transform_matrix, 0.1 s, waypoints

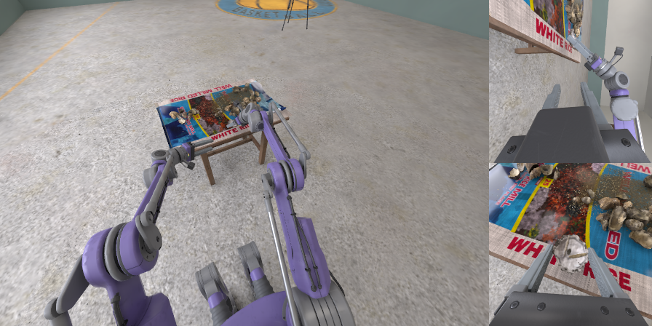R 802 -320 54, 66 19 -72, 28 -96 0, 65. L 646 -129 109, 26 -92 -31, 12 -29 95, 38. Camera 73 -32 722, 53 -26 -81, -44 -90 0
right matrix: 0.694 0.277 0.664 0.802 0.200 -0.961 0.192 -0.320 0.692 0.000 -0.722 0.054; gripper: 0.065
left matrix: 0.958 0.125 0.259 0.646 0.285 -0.285 -0.915 -0.129 -0.040 0.950 -0.309 0.109; gripper: 0.038

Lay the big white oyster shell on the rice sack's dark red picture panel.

right matrix: 0.631 0.484 0.606 0.775 0.350 -0.875 0.334 -0.299 0.692 0.001 -0.722 0.063; gripper: 0.055
left matrix: 0.957 0.124 0.261 0.646 0.286 -0.282 -0.916 -0.128 -0.040 0.951 -0.306 0.109
